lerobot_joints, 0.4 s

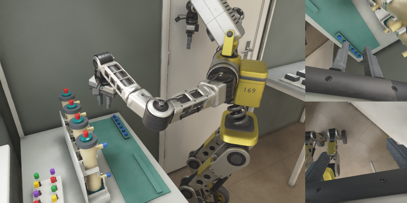R joints 8 121 26 121 -50 101 -148, 275 -319 1156, 3 -7 -100, 13 -99 7, 110. L joints 84 59 -64 90 -89 97 -62, 499 315 1034, 18 -18 -97, 98 -3 19, 28. Torso joints 387. Base. Camera 39 1038 1503, 28 -83 -48, -94 -33 1
{"right_j1.pos": 8.5, "right_j2.pos": 120.8, "right_j3.pos": 25.8, "right_j4.pos": 120.9, "right_j5.pos": -49.5, "right_j6.pos": 101.1, "right_j7.pos": -148.3, "right_grip.pos": 100, "left_j1.pos": 84.2, "left_j2.pos": 59.3, "left_j3.pos": -63.9, "left_j4.pos": 90.4, "left_j5.pos": -89.2, "left_j6.pos": 96.7, "left_j7.pos": -61.9, "left_grip.pos": 25, "t1.pos": 386.6, "forward.pos": 0.0, "left.pos": 0.0, "turn_left.pos": 0.0}

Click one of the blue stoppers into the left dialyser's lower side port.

{"right_j1.pos": 8.5, "right_j2.pos": 120.4, "right_j3.pos": 25.5, "right_j4.pos": 121.4, "right_j5.pos": -49.9, "right_j6.pos": 100.8, "right_j7.pos": -148.0, "right_grip.pos": 100, "left_j1.pos": 66.8, "left_j2.pos": 66.5, "left_j3.pos": -64.5, "left_j4.pos": 109.4, "left_j5.pos": -95.0, "left_j6.pos": 65.4, "left_j7.pos": -26.3, "left_grip.pos": 25, "t1.pos": 389.9, "forward.pos": 0.1, "left.pos": -0.1, "turn_left.pos": 0.0}
